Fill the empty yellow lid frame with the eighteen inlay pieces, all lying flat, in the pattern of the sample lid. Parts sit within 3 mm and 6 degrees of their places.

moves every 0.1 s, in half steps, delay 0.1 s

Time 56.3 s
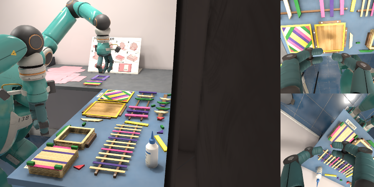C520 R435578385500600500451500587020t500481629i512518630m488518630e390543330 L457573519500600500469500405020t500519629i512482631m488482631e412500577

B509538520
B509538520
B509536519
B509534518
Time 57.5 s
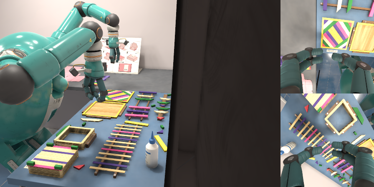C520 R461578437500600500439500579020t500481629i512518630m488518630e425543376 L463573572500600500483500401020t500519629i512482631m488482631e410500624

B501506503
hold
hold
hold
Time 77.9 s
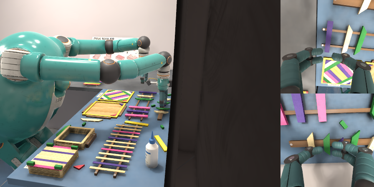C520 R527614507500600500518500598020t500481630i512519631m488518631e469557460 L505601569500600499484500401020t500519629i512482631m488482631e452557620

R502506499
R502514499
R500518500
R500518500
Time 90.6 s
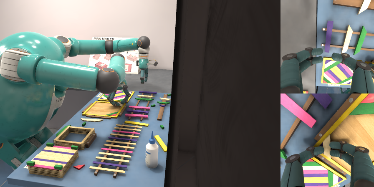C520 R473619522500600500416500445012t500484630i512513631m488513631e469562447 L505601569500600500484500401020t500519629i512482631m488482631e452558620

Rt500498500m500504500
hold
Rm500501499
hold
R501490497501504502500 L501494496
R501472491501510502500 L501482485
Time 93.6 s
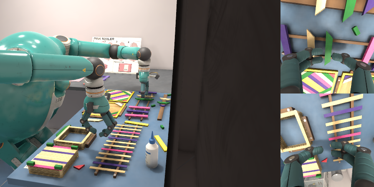C520 R462604420500600500590500456017t500482629i512516631m488516630e407531374 L505612540500600500485500401020t500519629i512482631m488482631e462562601

R466512419502602499500
R464518419500602500500e442452515
R469528431500590500500
R477538447500566500500
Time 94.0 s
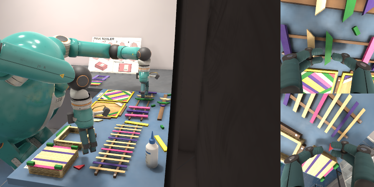C520 R454607402500600500535500406017t500482629i512516631m488516630e392519376 L505612540500600500485500401020t500519629i512482631m488482631e463562601

R484536467500540500500
R493526488
R499514498
hold
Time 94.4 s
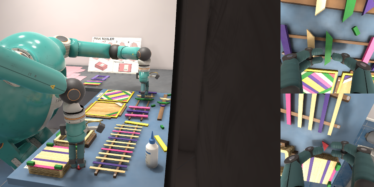C520 R452614396500600500511500401017t500482629i512516631m488516630e390517377 L505612540500600500485500401020t500519629i512482631m488482631e463562601

R500502500500500500500
hold
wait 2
L501506497500502500500
L503512497
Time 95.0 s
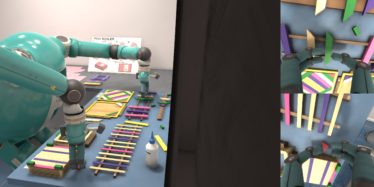C520 R452614396500600500511500401017t500482629i512516631m488516630e390517377 L505612540500600500484500401020t500519629i512482631m488482631e463562601

L504516499
L502516499
L500512500
L500508500
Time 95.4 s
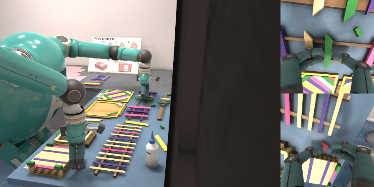C520 R452614396500600500511500401017t500482629i512516631m488516630e390517377 L506616540500600500484500401020t500519629i512482631m488482631e463564600

hold
L500502500
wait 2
Lt500495500i500505500m500505500
hold
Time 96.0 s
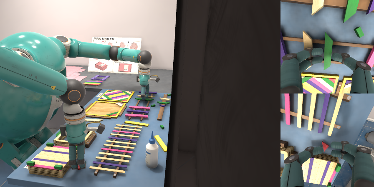C520 R452614396500600500511500401017t500482629i512516631m488516630e390517377 L506616540500600500484500401020t500519629i512482631m488482631e463564600

Lt500495500i500505500m500505500
Lt500497500i500505500m500505500
Lt500501499i500501499m500501499
Lt500499498i500502498m500502498
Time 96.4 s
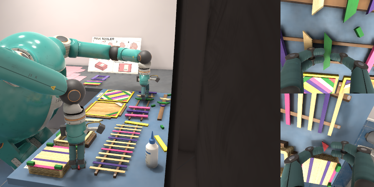C520 R452614396500600500511500401017t500482629i512516631m488516630e390517377 L506616540500600500484500401012t500515630i512486631m488486631e463564601

L497494497500494500500t500498498i500502498m500502498
L489478493500482500500t500496498i500503499m500503499
L476468485500456500500
L458470477500424500500
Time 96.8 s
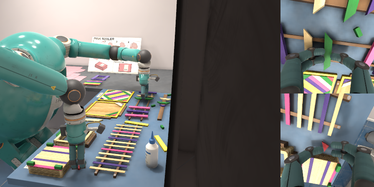C520 R452614396500600500511500401017t500482629i512516631m488516630e390517377 L505614539500600500490500401012t500516629i512487630m488487630e463563601

L447478470500402500500
L442484470500396500500
L442492468500394500500
L442496470500394500500
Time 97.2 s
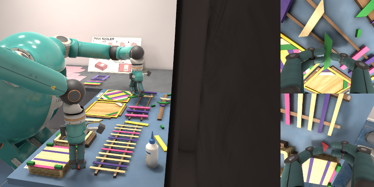C520 R452614396500600500511500401017t500482629i512516631m488516630e390517377 L493609533501600500560500420012t500516629i512487631m488487631e463565600

L442500468500392500500
L442502470500394500500
L444506469498396501500
L444508469499398503500e501520480
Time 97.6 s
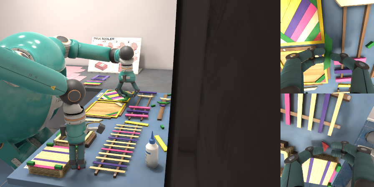C520 R452614396500600500511500401017t500482629i512516631m488516630e390517377 L482609527501600500597499476012t500516629i512487631m488487631e463568597

L449512472501406502500e508490487
L458514477500420500500e511460494
L471512485500442500500e510456498
L485510493500468500500
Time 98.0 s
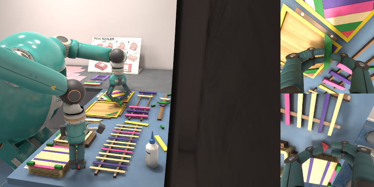C520 R452614396500600500511500401017t500482629i512516631m488516630e390517377 L471611521501600500591499542012t500516629i512487631m488487631e464567594

L492510496501486502500
hold
L500502500
hold
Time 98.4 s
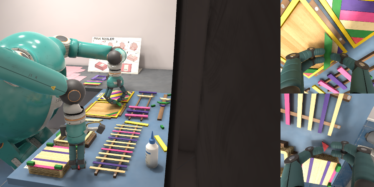C520 R452614396500600500511500401017t500482629i512516631m488516630e390517377 L469613520500600501583500555012t500516629i512487631m488487631e465564594

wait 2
L498506501497502499500
L494512502
L494518502
L498518501
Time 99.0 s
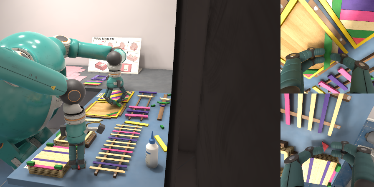C520 R452614396500600500511500401017t500482629i512516631m488516630e390517377 L468614520500600499584500554012t500516629i512487631m488487631e464565595

L503512501
L505504502
L505502502
hold
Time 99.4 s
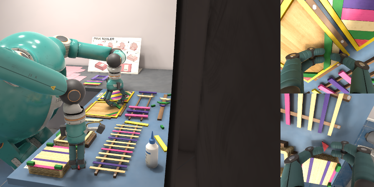C520 R452614396500600500511500401017t500482629i512516631m488516630e390517377 L468617520500600499584500554012t500515629i512487631m488487631e464567595

hold
Lt500498500i500503499m500503499
Lt500499500i500501500m500501500
Lt500501500i500499500m500499500
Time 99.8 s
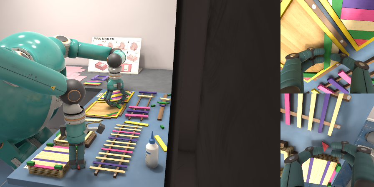C520 R452614396500600500511500401017t500482629i512516631m488516630e390517377 L469617520500600499584500554012t500515629i512486631m488486631e464567595

Lt500503500i500498500m500498500
Li500498500m500498500
Li500498500m500498500
hold
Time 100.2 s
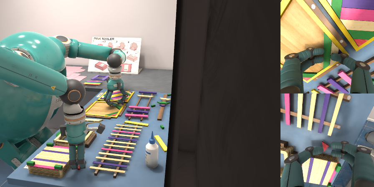C520 R452614396500600500511500401017t500482629i512516631m488516630e390517377 L469617521500600499584500554016t500517628i512484631m488484631e464567595

Lt500502501
L502498499
L513486500500496500500t500502501
L529474498500490500500
L564468496500476500500t500499500
L597470493500464500500i500500499m500500499
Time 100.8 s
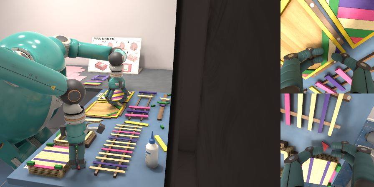C520 R452614396500600500511500401017t500482629i512516631m488516630e390517377 L472614521500600500582500557018t500519629i512483631m488484631e465565595

L614476493500458500500
L616482492500458500500
L619488493501456497500t500500501
L619492493501456497500
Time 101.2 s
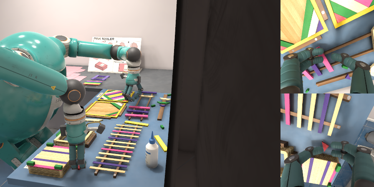C520 R452614396500600500511500401017t500482629i512516631m488516630e390517377 L494609519499600500562501578017t500518629i512484631m488484631e467561588

L617496494501458497500
L610500492501460497500
L595504493501464497500
L577508496499472498500
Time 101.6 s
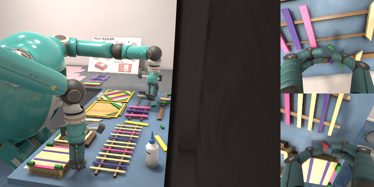C520 R452614396500600500511500401017t500482629i512516631m488516630e390517377 L519607518499600500535500594017t500518630i512484631m488484630e470557573

L550510497499482498500
L525508499501492497500
hold
hold
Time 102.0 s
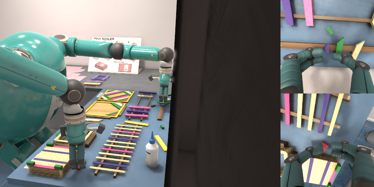C520 R452614396500600500511500401017t500482629i512516631m488516630e390517377 L530609517499600500520500598017t500518630i512484631m488484630e470554560

L500502500
hold
hold
hold
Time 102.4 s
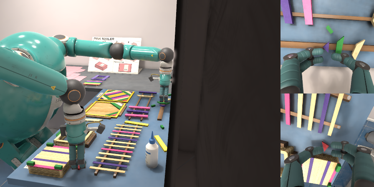C520 R452614396500600500511500401017t500482629i512516631m488516630e390517377 L531609517500600500521500598017t500518630i512484631m488484630e470554560

L496512499
L491522499
L494528500
L498526501
L500524500
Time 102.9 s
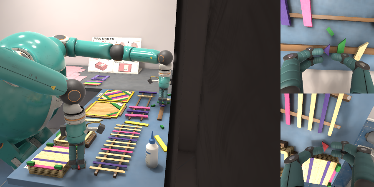C520 R452614396500600500511500401017t500482629i512516631m488516630e390517377 L530613517500600500521500598017t500518630i512484631m488484630e470556561

L500514500
hold
L500502500
hold
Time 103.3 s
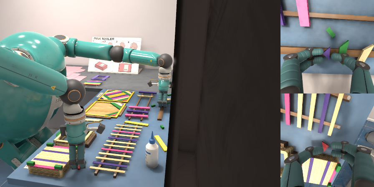C520 R452614396500600500511500401017t500482629i512516631m488516630e390517377 L530616517500600500521500598017t500518630i512484631m488484630e470558561

hold
Lt500496500i500504500m500504500
Lt500495500i500505500m500505500
Li500505500m500505500
Lt500496500i500505500m500505500
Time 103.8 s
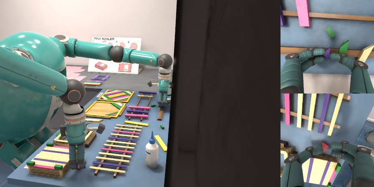C520 R452614396500600500511500401017t500482629i512516631m488516630e390517377 L530617517500600500521500598009t500514630i512487631m488487631e470558561

Lt500497500i500505500m500505500
Lt500502500i500500499m500505500
Li500500499m500505500
Lt500498498i500502498m500500499
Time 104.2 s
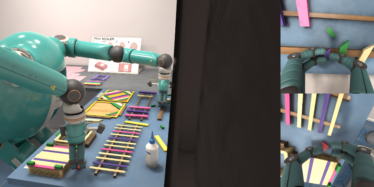C520 R452614396500600500511500401017t500482629i512516631m488516630e390517377 L530616517500600500521500598005t500513630i512489631m488492631e470558561

L500500500t500495498i500503499m500500499
Lt500497499m500499499
L497498499500502500500
L486488497500504500500m500501499
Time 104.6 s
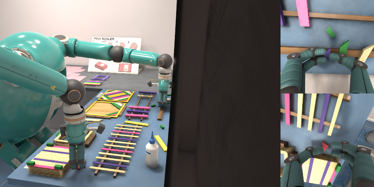C520 R452614396500600500511500401017t500482629i512516631m488516630e390517377 L529616517500600500521500598005t500513629i512489631m488492630e470558561

L468476494500508500500
L438472486500516500500
L408476482500522500500
L388482479499526503500t500497499
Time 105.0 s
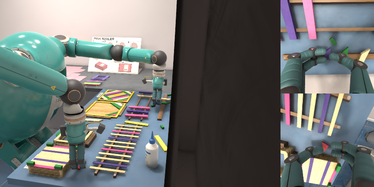C520 R452614396500600500511500401017t500482629i512516631m488516630e390517377 L520612515501600500529499596005t500513630i512490631m488492630e470558568

L379488478499528503500i500503498m500502499
L376492475501530502500i500504498
L372496474501530502500t500497498
L372498474499530503500
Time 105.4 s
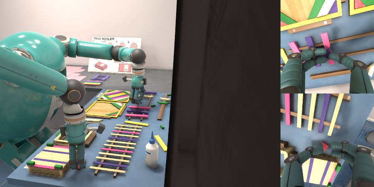C520 R452614396500600500511500401017t500482629i512516631m488516630e390517377 L494609510501600500549499587005t500513630i512490631m488492630e469561579

L372502474499530503500
L373504473501532502500e502500487
L373504473501532502500e506484476
R500500500 L373506473501530502500e505492466
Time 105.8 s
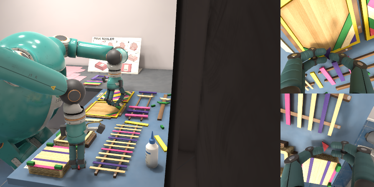C520 R452614397500600500511500401017t500482629i512516631m488516630e390517377 L467610505501600500567499574005t500513630i512490631m488492630e469563579

L376512475499530503500e502510453
L393514479499526503500
L415516484501520502500
L445512490501512502500
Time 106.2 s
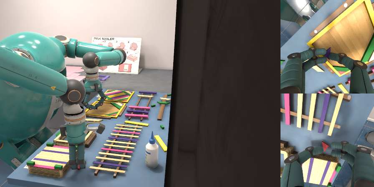C520 R452614396500600500511500401017t500482629i512516631m488516630e390517377 L442612500501600500581500559005t500513630i512490631m488492630e469563570

L473510495501506502500
L490506497
L497502499
hold
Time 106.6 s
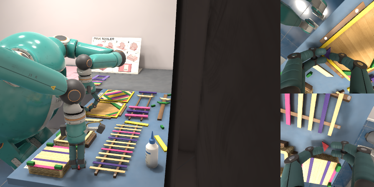C520 R452614397500600500511500401017t500482629i512516631m488516630e390517377 L437614499500600500583500555005t500513630i512490631m488492630e469565565

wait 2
L500506500498504501500
L497512499498506501500
L497516499
L499516498500502500500
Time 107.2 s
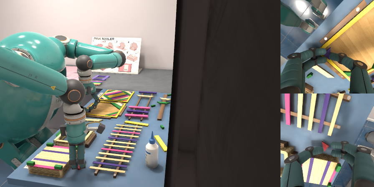C520 R452614397500600500511500401017t500482629i512516631m488516630e390517377 L436615499499600500584501554005t500513630i512490631m488492630e469566566

L497510497
L492504496
hold
L497500499
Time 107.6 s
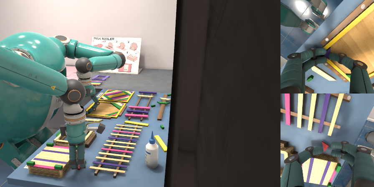C520 R452614397500600500511500401017t500482629i512516631m488516630e390517377 L435618498499600500585501553005t500513630i512490631m488492630e468567565

hold
Lm500501500
hold
hold
R500482500500498500500t500498500i500502500m500502500 Lt500498499i500502499
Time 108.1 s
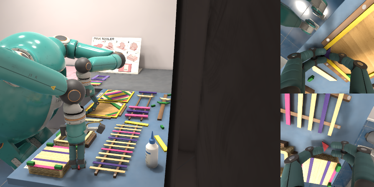C520 R452614397500600500511500401017t500482629i512516631m488516630e390517377 L435618498499600500585501553005t500513630i512490631m488492630e468567565

R500462500500492500500 Lt500501500i500501500m500500499
R500444500500464500500i500502500 Lt500502500i500498500m500498500
R501440502500432500500 L501498502t500503500i500497500m500497500
R501456502499414498500 L510488509500498500500t500507500i500492500m500491500
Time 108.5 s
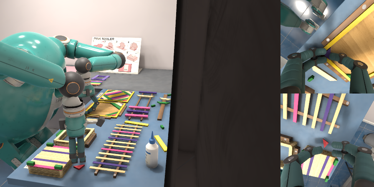C520 R452607397500600500523500403020t500481629i512518631m488518631e387514378 L435618498499600500585501553006t500514630i512490631m488492630e468567565

R501476502499406498500 L525476521500494500500t500505500m500491500
R503492501500404500500 L551470541500488500500
R503498501500404500500 L574468563500484500500
R503502501500404500500e501514491 L584472574500482500500
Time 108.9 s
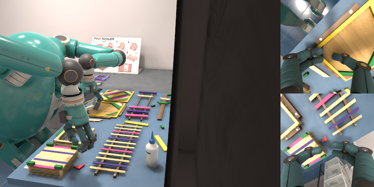C520 R452600397501600501578500438021t500480629i512518631m488518631e385513379 L441613503500600499582501557019t500519630i512483631m488483630e469565572

R503504501500404500500 L587476577502480499500
R504508501502404499500 L587478577502478499500
R503512501502404499500 L587480577500480500500
R503512501500404500500 L589484576500480500500
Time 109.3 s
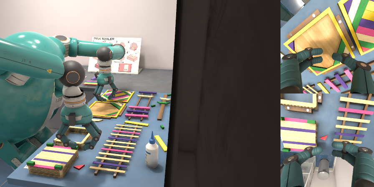C520 R453601397500600503600500504021t500480629i512518631m488518631e385515378 L459608519500600500573500568021t500520630i512482631m488482630e466559593

R503514501500404500500 L590486578502480499500
R503516501500404500500 L587486577502480499500
R503518501500402500500 L587486577502480499500
R503522501500404500500 L587488577501480497500
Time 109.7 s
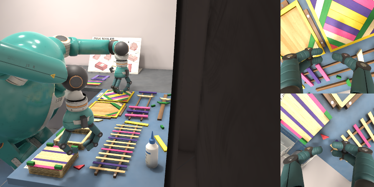C520 R453604398498600503573500568021t500480629i512518631m488518631e388517377 L478604536499600500562501578021t500520630i512482631m488482630e460555608

R503528501499406503500 L590490578501478497500
R503532501499422503500 L590490578500478500500
R503534501500442500500 L589490576500480500500
R501526502500468500500 L590492578501480497500
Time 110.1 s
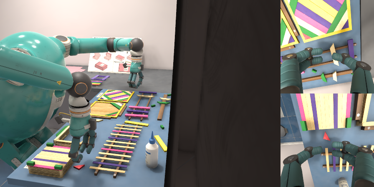C520 R454610398495600501516500599021t500480629i512518631m488518631e392520375 L497602552499600500549501587021t500520630i512482631m488482630e457553614

R500516500 L585494576501480497500
R500508500500498500500 L572498563502484499500
L554502549502488499500
L534504528502492499500
